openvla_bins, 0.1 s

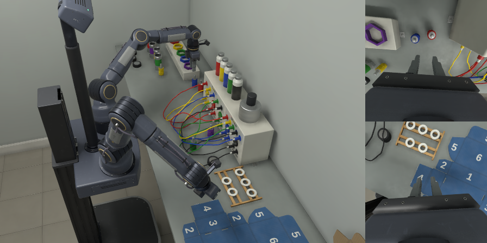R 114 283 1429, 33 46 82, 71 46 -54, 23. L 60 -319 2125, 0 77 64, 28 61 -74, 32. Base. Camera 1301, 0 -76 -65

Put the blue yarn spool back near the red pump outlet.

128 128 128 128 128 128 54 131 127 142 128 128 128 82 128 128 128
